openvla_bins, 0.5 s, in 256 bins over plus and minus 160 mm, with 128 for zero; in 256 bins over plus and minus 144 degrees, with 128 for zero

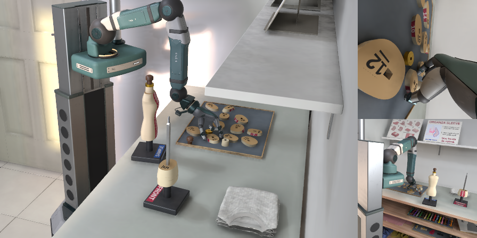R 145 75 1856, 21 94 -26, 94 -13 32, 38, tips 15 10 124, 15 83 125, 6 43 74. Base. Camera 861, 3 -91 -42

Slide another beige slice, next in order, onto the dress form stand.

128 128 128 128 128 128 38 129 136 127 129 118 127 128 128 125 128 128 128
